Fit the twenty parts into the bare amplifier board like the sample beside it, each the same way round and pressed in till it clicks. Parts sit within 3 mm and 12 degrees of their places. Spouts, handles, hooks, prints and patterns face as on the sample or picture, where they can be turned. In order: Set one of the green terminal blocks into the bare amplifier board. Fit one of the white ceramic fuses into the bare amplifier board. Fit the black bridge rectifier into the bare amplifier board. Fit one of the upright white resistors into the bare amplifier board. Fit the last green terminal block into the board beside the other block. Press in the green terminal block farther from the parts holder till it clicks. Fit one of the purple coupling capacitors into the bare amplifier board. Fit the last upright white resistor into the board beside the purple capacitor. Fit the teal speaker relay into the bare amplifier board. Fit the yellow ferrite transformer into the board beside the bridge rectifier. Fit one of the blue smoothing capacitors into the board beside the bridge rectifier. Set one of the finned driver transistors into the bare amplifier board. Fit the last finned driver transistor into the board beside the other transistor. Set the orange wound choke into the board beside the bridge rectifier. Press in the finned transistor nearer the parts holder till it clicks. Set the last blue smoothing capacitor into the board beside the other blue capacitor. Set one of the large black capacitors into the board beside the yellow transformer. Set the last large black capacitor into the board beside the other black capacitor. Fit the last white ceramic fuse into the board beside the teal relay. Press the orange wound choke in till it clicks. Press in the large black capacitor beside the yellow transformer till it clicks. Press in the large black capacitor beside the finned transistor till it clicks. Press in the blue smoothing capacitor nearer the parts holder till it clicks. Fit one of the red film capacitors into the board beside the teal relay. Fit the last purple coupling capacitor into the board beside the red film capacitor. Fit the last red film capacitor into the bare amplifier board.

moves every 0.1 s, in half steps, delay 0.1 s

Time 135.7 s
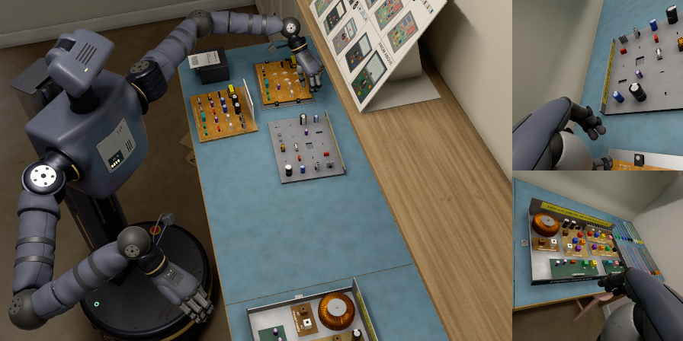C550 R442816414500600500587500451096t515488623i521606624m504606625r487607622l472604602e352803402 L525853637501600498438502579028t515475624i523432625m507432626r490460566l478462559e435792656

L521504409502554501500
L518512425500542500500
L510520445500530500500
L505520470500518500500
L504514490
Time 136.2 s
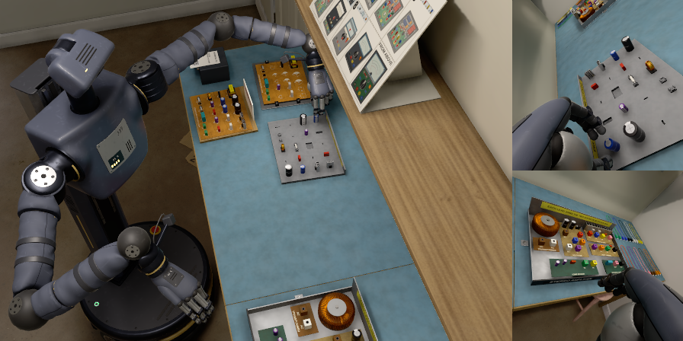C550 R442816414500600500587500451096t515488623i521606624m504606625r487607622l472604602e352803402 L530855614500600499478501598028t515475624i523432625m507432626r490460566l478462559e453787644

L501506498498502499500
hold
L500500500500500500500
hold
hold
L497506503
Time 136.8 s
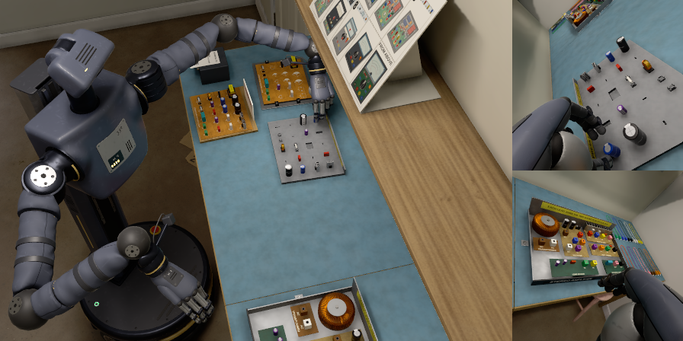C550 R442816414500600500587500451096t515488623i521606624m504606625r487607622l472604602e352803402 L531857613500600499482501598028t515475624i523432625m507432626r490460566l478462559e455788643

L497514503
L497518503
L499518502
L500514500
L501508498t500495500i500504500m499505500
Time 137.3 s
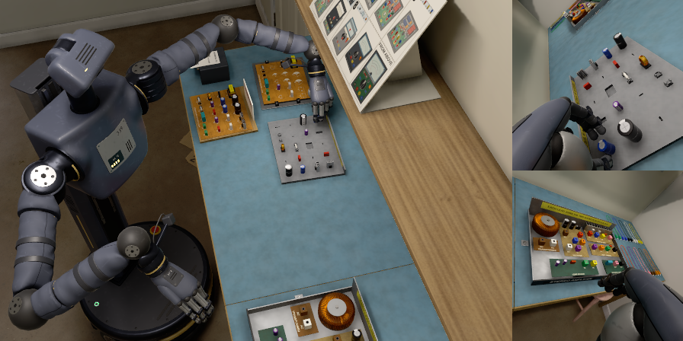C550 R442816414500600500587500451096t515488623i521606624m504606625r487607622l472604602e352803402 L530861614500600499482501598028t515475624i523432625m507432626r490460566l478462559e456789642

Li500505500m499506500
Lt500495500i500505500m500506500
Lt500495500i500505500m500506500
Lt500496500i500505500m500506500
Lt500495500i500505500m500506500
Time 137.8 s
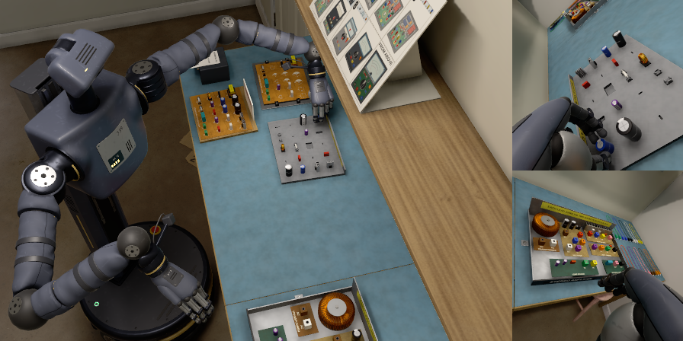C550 R442816414500600500587500451096t515488623i521606624m504606625r487607622l472604602e352803402 L531862613500600499482501598016t515469625i523437626m506439626r490460566l478462559e456789642

Lt500499500i500506500m500506500
Lt500497499i500502499m500502499
Lt501490497i499504498m500504497r500500498l501499499
Lt502482494i499505497m499506496r500500497l501499497
Lt502481493i499507497m499508496
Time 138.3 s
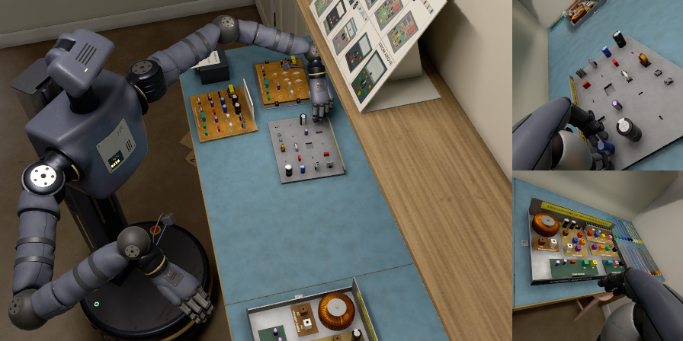C550 R442816414500600500587500451096t515488623i521606624m504606625r487607622l472604602e352803402 L531862613500600499482501598010t515467625i523441625m506443626r490460565l479461559e456789642

L497492500t501482494i499508497r500500497l501500497
L498484499t501484494m500509496r500500497
L500476500t501485495i498509497l500500498
L500470500r500500497l500500498
L499456502500498500500
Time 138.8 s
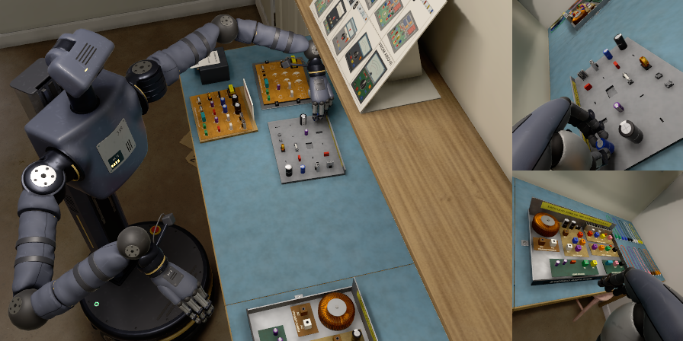C550 R442816414500600500587500451096t515488623i521606624m504606625r487607622l472604602e352803402 L531859613500600499482501598008t516465624i524441625m506443625r490460561l479461555e455788643

L498444506500494500500r500499497l500499498
L495452512500482500500
L490470521500470500500
L487486531500456500500t500484495r500499498l500499499
L484496539500446500500
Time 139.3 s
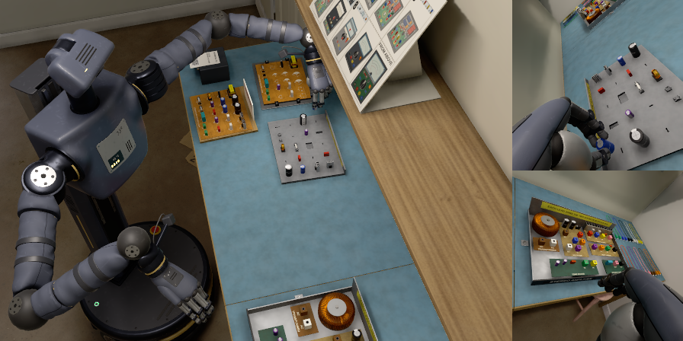C550 R442816414500600500587500451096t515488623i521606624m504606625r487607622l472604602e352803402 L529847616500600499469501595008t516465624i524441625m506443625r490459558l479460552e448788648

L483500544500440500500
L483500544500438500500r499499499l500499499
L482500542500438500500
L482500542500438500500
L480500544500438500500
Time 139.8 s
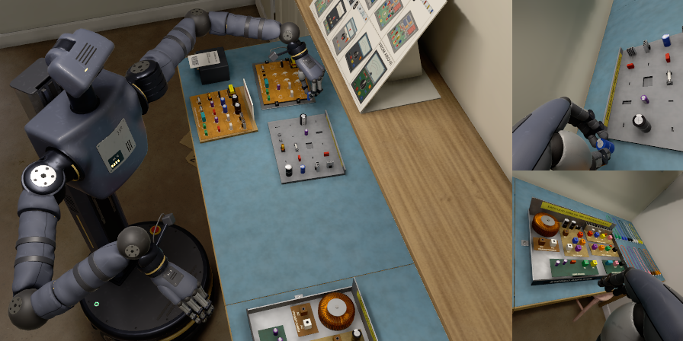C550 R442816414500600500587500451096t515488623i521606624m504606625r487607622l472604602e352803402 L525847628501600499423501564008t516465624i524441625m506443625r490458556l478458551e430792658

L480500544499438502500e450504515
L482500542499438502500e462506510
L484500542500436500500
L483500544500436500500
L482500545500438500500
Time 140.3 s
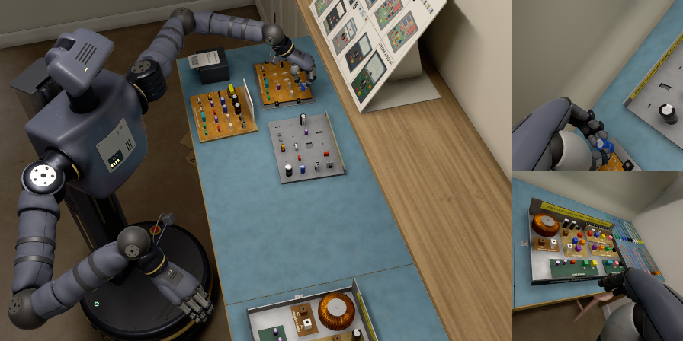C550 R442816414500600500587500451096t515488623i521606624m504606625r487607622l472604602e352803402 L520847640501600499400501509008t516465624i524441625m506443625r490458556l478458551e418793662

L482500545502438501500
L483500544502436501500e500502500
L484500542500436500500e500504500
L483500544500438500500e510502498
L482500542500438500500e513496498
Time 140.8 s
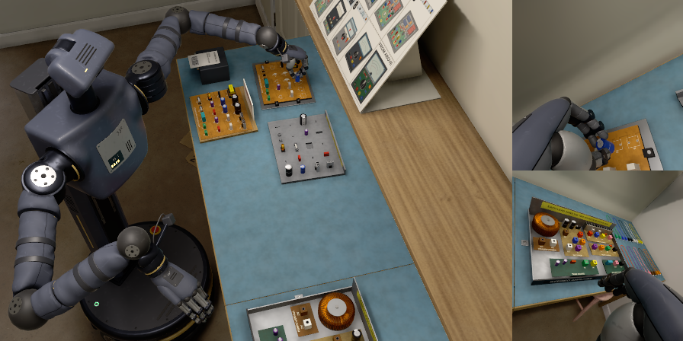C550 R442816414500600500587500451096t515488623i521606624m504606625r487607622l472604602e352803402 L515847652501600500413501451008t516465624i524441625m506443625r490458556l478458551e415793663

L482500542500438500500e520498496
L483500544502438501500e527500494
L483500544502438501500
L483500544500438500500
L482500542500438500500
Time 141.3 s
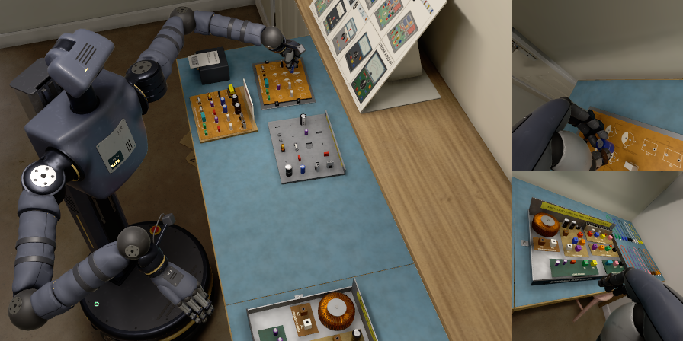C550 R442816414500600500587500451096t515488623i521606624m504606625r487607622l472604602e352803402 L510847665501600501456501410008t516465624i524441625m506443625r490458556l478458551e420792662

L483500541502440501500
L484502539502444501500
L488514532500454500500
L490526523500468500500
L494538513502482501500
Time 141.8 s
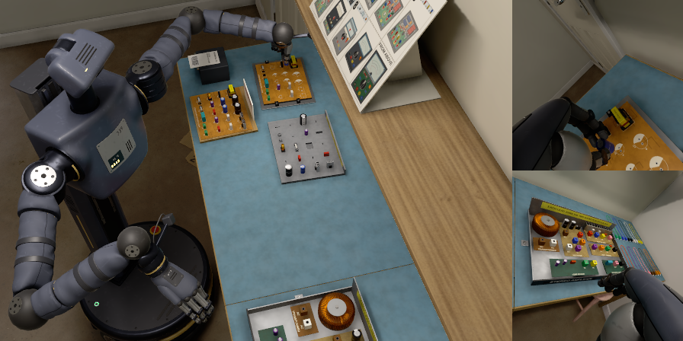C550 R442816414500600500587500451096t515488623i521606624m504606625r487607622l472604602e352803402 L505849676500600501512501401008t516465624i524441625m506443625r490458556l478458551e429791659

L498544506500492500500
L499536502
L498524499
hold
L500502500
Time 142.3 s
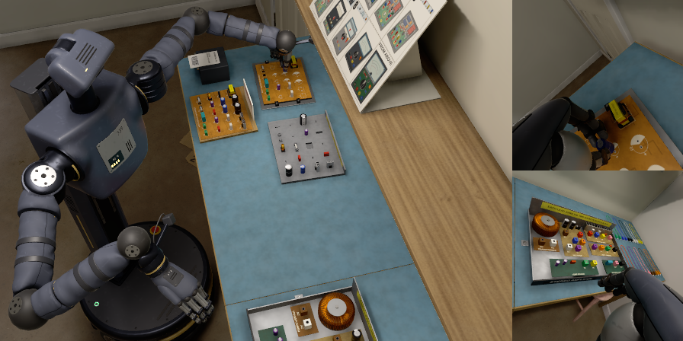C550 R442816414500600500587500451096t515488623i521606624m504606625r487607622l472604602e352803402 L505858677500600501517501402008t516465624i524441625m506443625r490458556l478458551e431790658

hold
hold
L500502500500508500500
L499504502500514500500t499484494m500508496r500499500
L499506502500512500500
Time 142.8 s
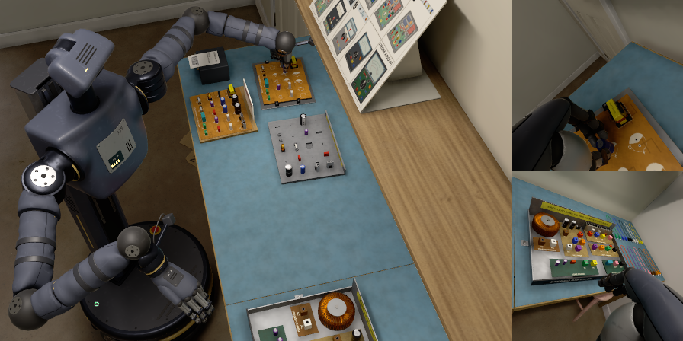C550 R442816414500600500587500451096t515488623i521606624m504606625r487607622l472604602e352803402 L505859678500600501513501401008t516465624i524441625m506443625r490458556l478458551e430790658

L500506500
L500508500
L500508500
L500508500
L500508500
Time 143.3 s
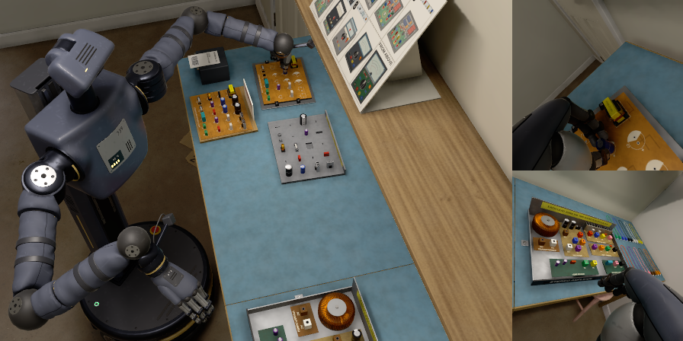C550 R442816414500600500587500451096t515488623i521606624m504606625r487607622l472604602e352803402 L505861678500600501510501400008t515465624i524441625m506443625r490457556l478458551e429790659

hold
L500506500
hold
hold
L500512500t501477491i498512496m499512495
L500518500t502474489i497514495m499513494
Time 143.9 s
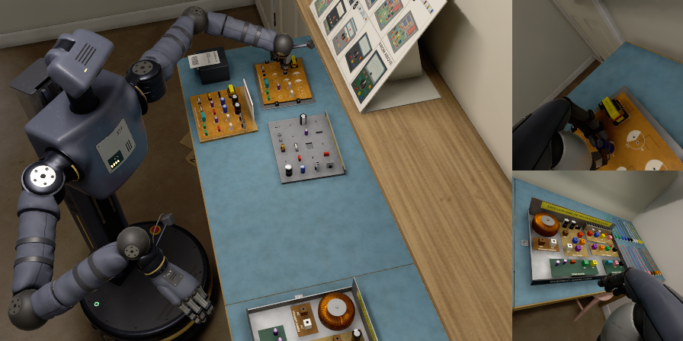C550 R442816414500600500587500451096t515488623i521606624m504606625r487607622l472604602e352803402 L505861678500600501510501400007t515465624i524442625m506443625r490457556l478458551e430790658

L500524500
L500528500
L500532500t504474489
L502532501m500513493
L502524501
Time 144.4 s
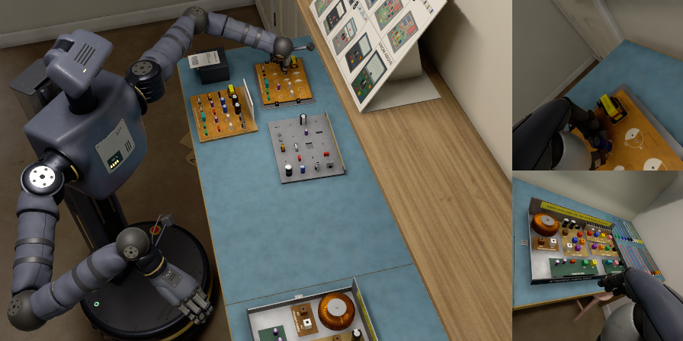C550 R441816414500600500587500451096t515488623i521606624m504606625r487607622l472604602e352803402 L504863678501600502510502401005t513464623i524441626m506445624r490457556l478458551e430790658

hold
hold
hold
L507528498t505472488i497515494m498513494
L508532497t505470486i497516493m498514493
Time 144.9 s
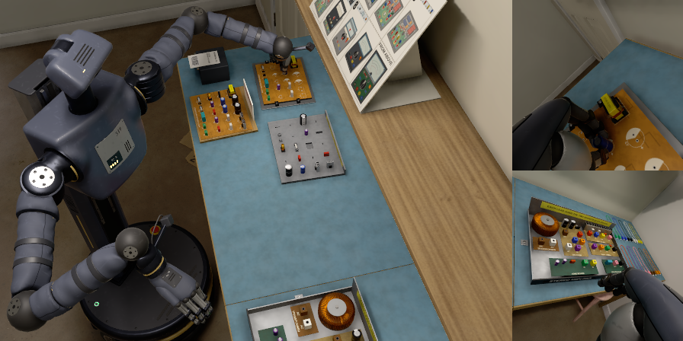C550 R441816414500600500587500451096t515488623i521606624m504606625r487607622l472604602e352803402 L504863678501600502510502401006t514464623i524441626m507445624r490457556l478458551e430790658

Li497517493
L506522502499500502500i495520492m500507497
Li495518493m500507496
hold
hold
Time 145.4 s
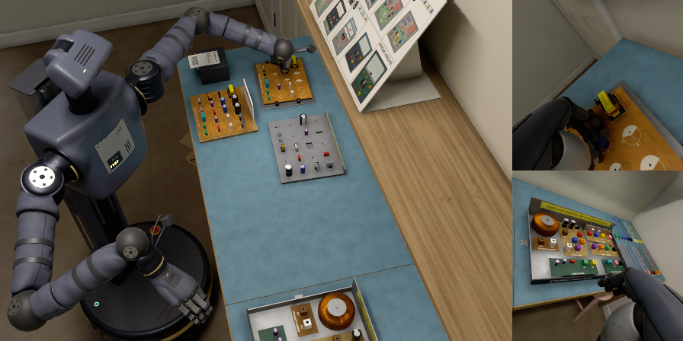C550 R441816414500600500587500451096t515488623i521606624m504606625r487607622l472604602e352803402 L505865677501600502510502401000t511460622i525440626m505451621r490457556l478458551e432790658

hold
hold
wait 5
L499512502
L499508502t507475488i495517493m500506496e498510499
L499506502t507476489m500506497e496506502
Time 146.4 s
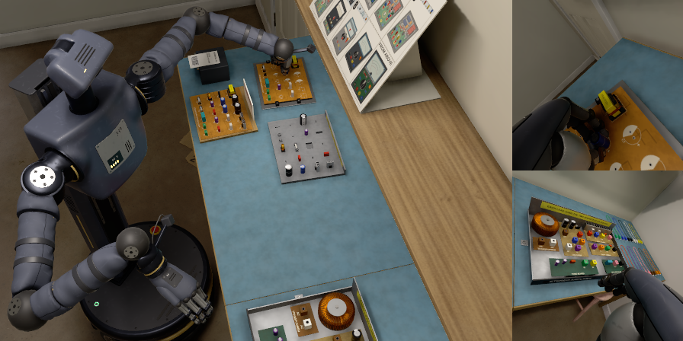C550 R442816414500600500587500451096t515488623i521606624m504606625r487607622l472604602e352803402 L505865677500600502510502400000t511460622i525439626m505451621r490457556l478458551e431791658

L499502502t505482493i496513496m500504498e500502500
Lt502494498i500505499m500502499
Lt500501500i501500500m500499500
Lt500502500i501499500m500498500
Lt500503500i500497499m500496500
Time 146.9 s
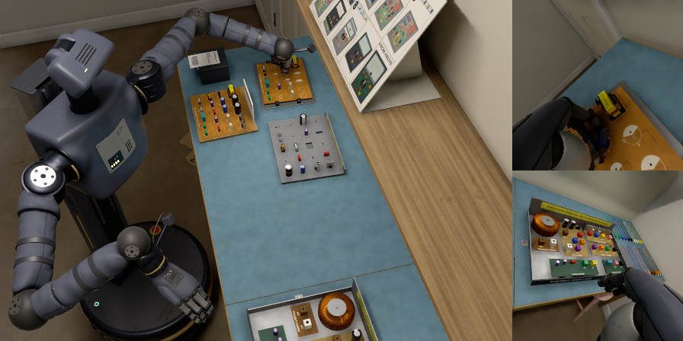C550 R442816414500600500587500451096t515488623i521606624m504606625r487607622l472604602e352803402 L505865677500600501510501400003t511462623i526437626m505451622r490457556l478458551e431791658

Lt500504500i500496500m500495501
Lt502509501i499494499m501486503r500502504l501502502
Lt503508501m501484503r500501503l500501503
Li498495500m502486503r500502507l501502506
Lt502503501i498499500m501495501l500501503
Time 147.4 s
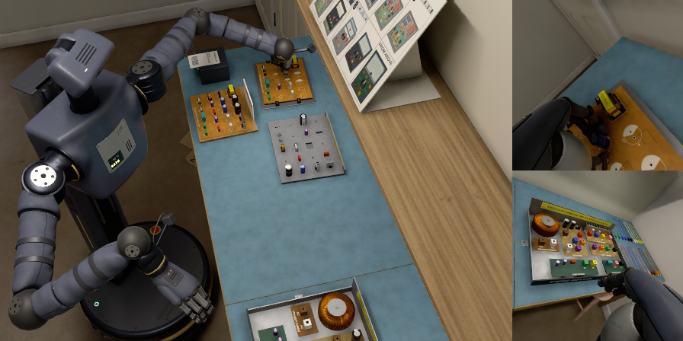C550 R442816414500600500587500451096t515488623i521606624m504606625r487607622l472604602e352803402 L505865677500600501510501400021t513470623i525432625m505436624r490458559l478459553e431791658

L500500500i499501500m501498501r500500504l501502503
Li500503500r500500504l501501504
L500498500t501497500i500501500r500500503l501500503
L500484503t501492498i499502499m500502499r500501500l500499500
L502472504t500501500i500501500m500500501r500500501l500500501
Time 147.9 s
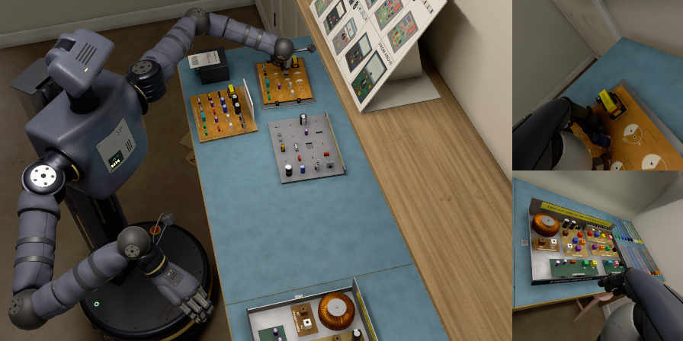C550 R442816414500600500587500451096t515488623i521606624m504606625r487607622l472604602e352803402 L505865677500600501510501400022t515471624i524433625m506434625r490459566l479461559e431791658

L500478503l500500501
Lm500499501r500500501
hold
Lt500497500i500504500m500505499
Lt500496500m500506500
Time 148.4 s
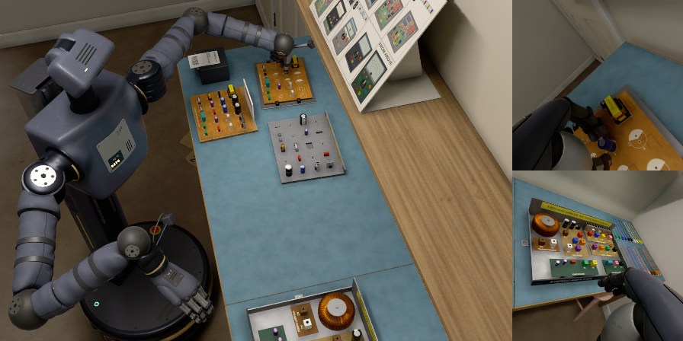C550 R442816414500600500587500451096t515488623i521606624m504606625r487607622l472604602e352803402 L505861678500600501510501400023t515472624i524434625m506434626r490460566l479461560e429791658

L500500500t500496500i500505500
Lt500497500i500505500m500505500
Lt500497500i500505500m500505500
Lt500497500i500505500m500505500
Lt500501500i499500500m500505500
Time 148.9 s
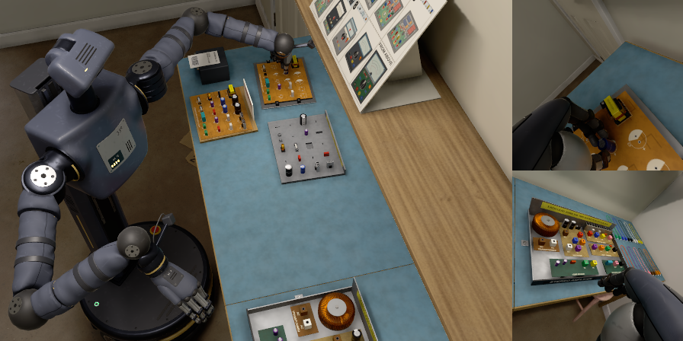C550 R442816414500600500587500451096t515488623i521606624m504606625r487607622l472604602e352803402 L505861678500600501510501400011t515468624i524440626m506443625r490460566l479461560e430791658

Lm500506499
Lt501494498i499505498m500502498
Lt502484495i499511497m499506496r500500497l500500498
Lt502479493i498513496m499507495l501500497
Lt502482494r500500497
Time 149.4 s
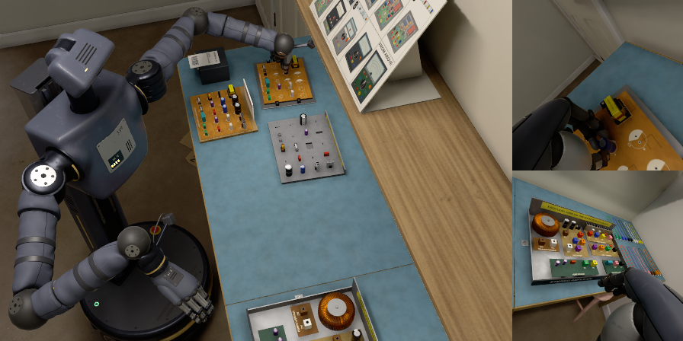C550 R442816414500600500587500451096t515488623i521606624m504606625r487607622l472604602e352803402 L505861678500600501510501400005t515465623i524440626m506449623r490460565l478461559e430791658

Li497514495m500503499r500500497l501499497
Li497516494m500500501r500500497
Lr500500497l501500498
Lt503484494r500500497l500500498
L500506500
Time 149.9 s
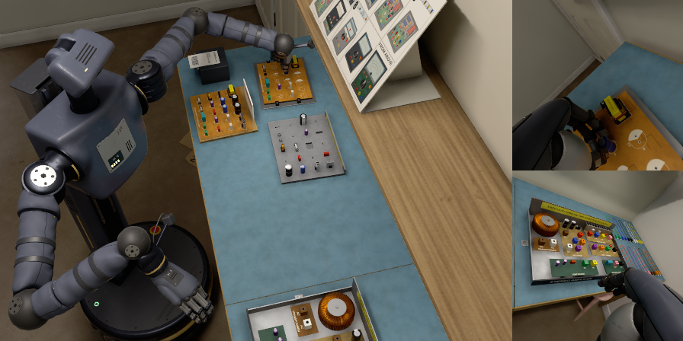C550 R442816414500600500587500451096t515488623i521606624m504606625r487607622l472604602e352803402 L505861678500600501510501400003t514463623i524439626m506452622r490460561l479460555e430791658

L498514499i497517494r500499497l500500498
L498520499t504483494i497518493l500499498
L498526499t504481493i496519493m500501500
L501524498t506479492i495520492m500506497r500499499
L503518497t507479491i495520491m500507495l500499499
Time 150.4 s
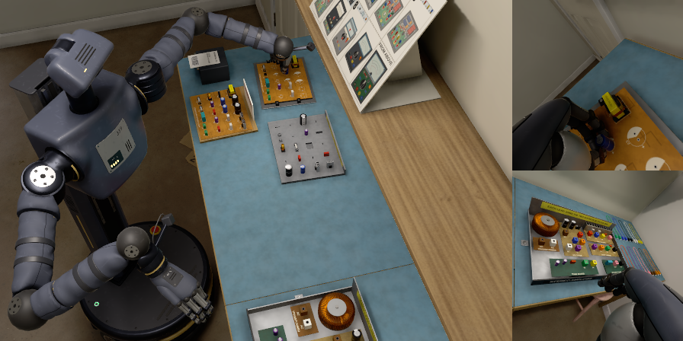C550 R442816414500600500587500451096t515488623i521606624m504606625r487607622l472604602e352803402 L504864678500600502510502401000t512461622i525440626m506451623r490459557l478459552e430791658

L501516498t509480491r500499499
Lm499506496r499499499
hold
hold
L501510498
L501506498
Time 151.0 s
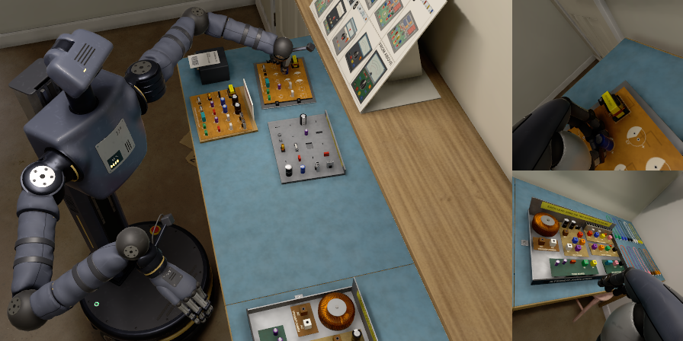C550 R442816414500600500587500451096t515488623i521606624m504606625r487607622l472604602e352803402 L504864678500600502510502401000t512461622i525441625m507452622r490458556l478458551e430791658

L503504500t509480492i495521492m498506497r500499499
L501502498t507484494i496516494m499505497
Lt502495498i498505498m500501499r500499500
Lt499500500i498499500m501499500r500501500
Lt499502500i499498500m501497500
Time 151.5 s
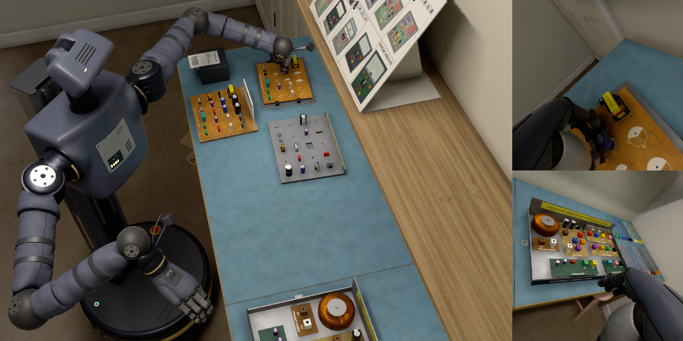C550 R442816414500600500587500451096t515488623i521606624m504606625r487607622l472604602e352803402 L504864678500600501510501401001t513462622i527440626m507452622r490457556l478458551e430791658

Lt500503500i499497500m501496500
Lt500504500i500496499m501495500
Lt502509501i499494499m501485502r500502503l500502504
Lt502507501i498494499m499482503r500501506l500501503
Lt502505501i498498500m498483503r500501505l501502506
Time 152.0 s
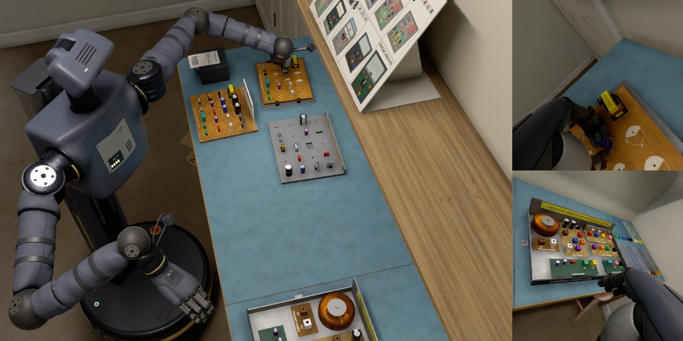C550 R442816414500600500587500451096t515488623i521606624m504606625r487607622l472604602e352803402 L504864678500600501510501400016t513469623i526434625m508441623r490459558l478460553e430791658

Lt501502501m498495502
Lt501501501i499502501r500500502l500500503
Lr500500502l500500502
L500496503m500500501r500500502
L504478501r500500502
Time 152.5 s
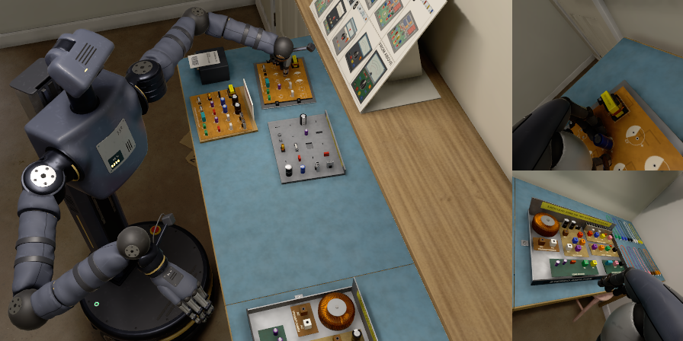C550 R442816414500600500587500451096t515488623i521606624m504606625r487607622l472604602e352803402 L504864678500600501510501400024t515472624i524434626m506433625r490460563l478461558e430791658

L508460499497500500500r500500502l501500501
L506464500m500501499r500500502
L501478498
L500490500
hold
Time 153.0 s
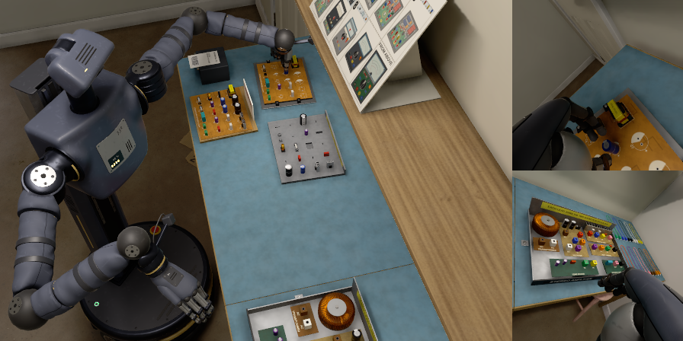C550 R442816414500600500587500451096t515488623i521606624m504606625r487607622l472604602e352803402 L505857678500600500510500400024t515472624i523434626m506433625r490460566l479461559e429791659

L500500500
hold
Lt500496500i500506499m500503500
Lt500495500m500510500
Li500506500
Lt500496500i500504500m500505500
Lt500496500i500504500m500502500
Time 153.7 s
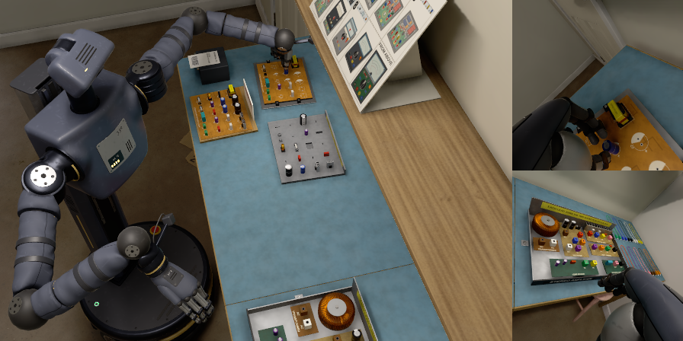C550 R442816414500600500587500451096t515488623i521606624m504606625r487607622l472604602e352803402 L506857678500600500510500400013t515468624i524439625m506441625r490460566l479461559e429791659

Lt500496500m500501500
Lt500497499m500502499
Lt501489496i499506498m500506497r500500498l500500498
Lt500497499i500501500m500501500r500500501l500501500
L498508499t501491498i499504499m500503499r500500498l500500499
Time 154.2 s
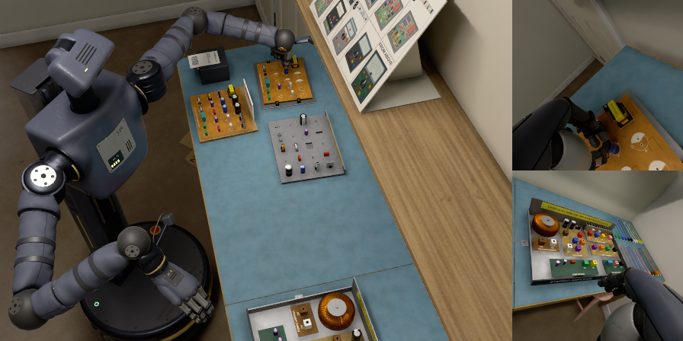C550 R442816414500600500587500451096t515488623i521606624m504606625r487607622l472604602e352803402 L506857678500600500510500400002t515462623i523444625m506445624r490460565l479461559e429791659

L498514499t501488496i499505498m499505498r500500497l500500497
L499512502t502487495i499506497r500500497l501499497
L500510503t500507502i501497501m500496501r500500502l500500502
L500512503t500508503i501496502m501496502r500500502
L500514503i501494503m501496502r500500502l500500502
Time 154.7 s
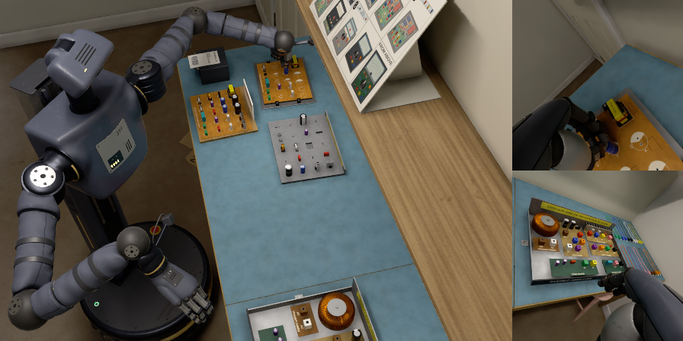C550 R442816414500600500587500451096t515488623i521606624m504606625r487607622l472604602e352803402 L505858678500600500510500400000t515455622i523447623m505447623r490460563l479461557e429791658

L500520503t500507503r500500501l500500501
L500526500i501493502
L500534500t500501500m500498501r500500501
L500542500i502492503m500498502
Lt500499499i502491503
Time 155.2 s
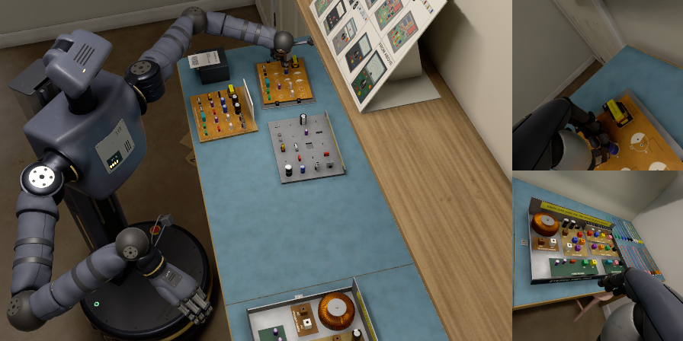C550 R441816413500600500587500451096t515488623i521606624m504606625r487607622l472604602e352803402 L505859678501600501510501401002t515464625i523447624m506445624r490460566l478461560e430791658

L502538501i502490504m501496503
L502522501i502489504
L502504501i503488504m501495503
L502490504i503488504
L500476503
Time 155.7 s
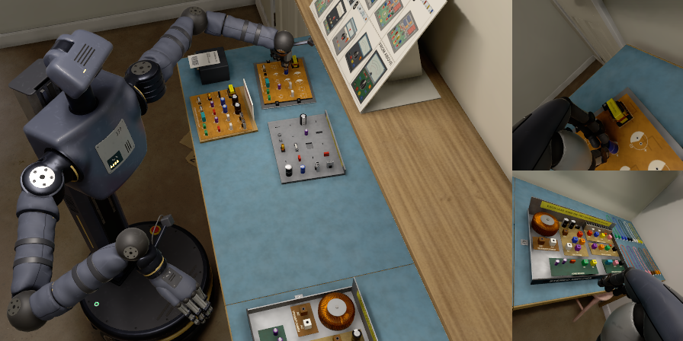C550 R442816414500600500587500451096t515488623i521606624m504606625r487607622l472604602e352803402 L505858678500600501510501400003t515463624i523445625m507444625r490460566l478461560e429791658

L497470500i499503499m499500500e493506502
L498476499i498508498m499502499
L500488500i498507498
Li499504499
hold
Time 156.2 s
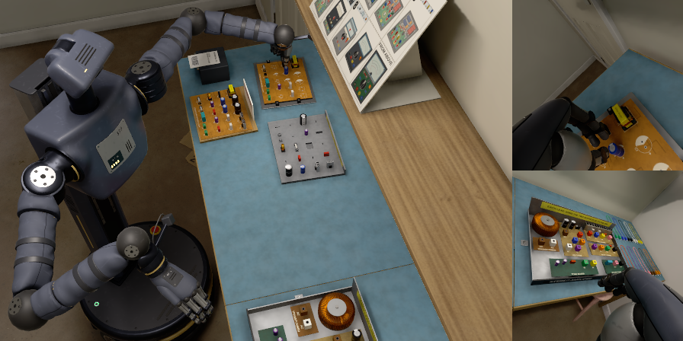C550 R442816414500600500587500451096t515488623i521606624m504606625r487607622l472604602e352803402 L505853678500600500510500400005t515463624i524442626m506443626r490460566l478461560e428791659

hold
L502498489t500504500i500496499m500496499
L508498473t500508500i500492499m500492499
L514500451i500492500m500493500
L519500429500498500500
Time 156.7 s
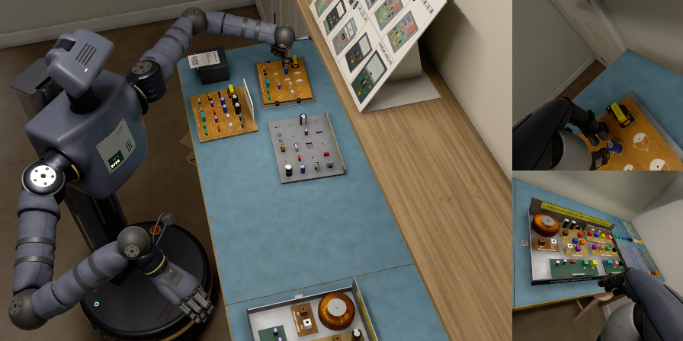C550 R442816414500600500587500451096t515488623i521606624m504606625r487607622l472604602e352803402 L506853675500600500510500400011t515466624i524440625m506440625r490460566l478461560e429791659

L525498410
L530500399
L531500394502498501500
L529500393
L531500392
